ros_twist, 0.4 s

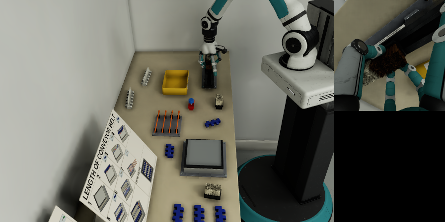R 285 -421 72, 0 0 -100, 91 -41 0, 33, tips 0 -25 146, 109 -35 133, 12 21 145, -12 21 146, -109 -35 132. Base. Camera 942 1064 1056, -20 -75 -62, -95 31 -6

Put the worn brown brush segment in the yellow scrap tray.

twist: {linear: {x: 0.031, y: 0.068, z: -0.001}, angular: {x: 0.00, y: 0.00, z: 0.00}}
gripper: {position: 0.017}
thumb: {thumb_x: 0.000, thumb_y: 0.003, thumb_z: -0.001}
index: {index_x: -0.016, index_y: 0.006, index_z: 0.011}
middle: {middle_x: 0.004, middle_y: -0.007, middle_z: -0.001}
ring: {ring_x: -0.005, ring_y: -0.007, ring_z: 0.002}
little: {little_x: 0.016, little_y: 0.006, little_z: 0.011}
cmd_vel: {linear: {x: 0.000, y: 0.000}, angular: {z: 0.000}}
